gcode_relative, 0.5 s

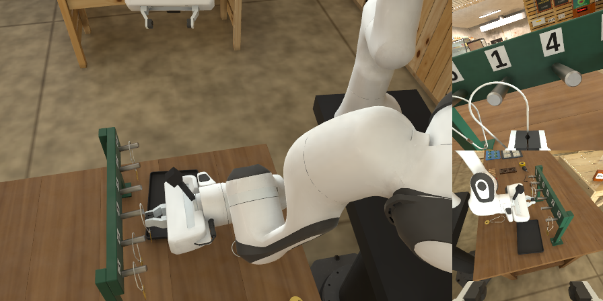R 619 -295 364, 8 80 -60, 99 -11 -2, 80. L 679 78 138, 99 11 -7, 9 -96 -28, 2. Camera 561 531 856, -6 -66 -75, -100 9 0

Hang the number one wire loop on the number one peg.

T1 G91 G1 X0.1 Y-0.1 Z0.0
T2 G91 G1 X16.3 Y1.1 Z-7.9 A0.1 B0.5 C-0.4 S12.6
